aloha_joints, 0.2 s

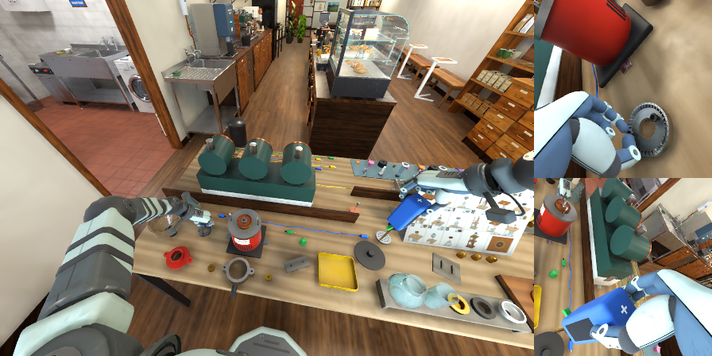R joints 170 50 11 108 28 -37 -76, 470 -300 1201, 0 -1 -100, 70 71 0, 35, tips 20 12 104, 19 61 105, 5 58 104, -8 32 49. L joints 85 41 17 56 -26 -38 -103, 515 368 815, 10 8 -99, -27 96 5, 0, tips 14 -30 90, 16 -46 92, 6 -37 59, -9 -34 53. Torso joints 829. Base. Head 10 45. Camera 135 14 1565, 69 12 -71, 17 -98 0
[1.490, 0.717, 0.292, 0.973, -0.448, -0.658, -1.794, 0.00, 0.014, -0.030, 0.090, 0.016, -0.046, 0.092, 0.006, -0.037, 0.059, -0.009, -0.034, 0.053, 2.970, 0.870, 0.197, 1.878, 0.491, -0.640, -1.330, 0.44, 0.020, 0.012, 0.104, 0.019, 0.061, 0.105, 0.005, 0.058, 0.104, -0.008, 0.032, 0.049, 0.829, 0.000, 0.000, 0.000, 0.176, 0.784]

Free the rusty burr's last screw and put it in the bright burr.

[1.483, 0.716, 0.295, 0.967, -0.449, -0.658, -1.793, 0.00, 0.014, -0.031, 0.089, 0.016, -0.045, 0.091, 0.006, -0.037, 0.059, -0.009, -0.034, 0.053, 2.972, 0.869, 0.197, 1.877, 0.492, -0.642, -1.328, 0.25, 0.019, 0.043, 0.095, 0.018, 0.044, 0.100, 0.005, 0.046, 0.099, -0.009, 0.031, 0.049, 0.829, 0.000, 0.000, 0.000, 0.176, 0.784]
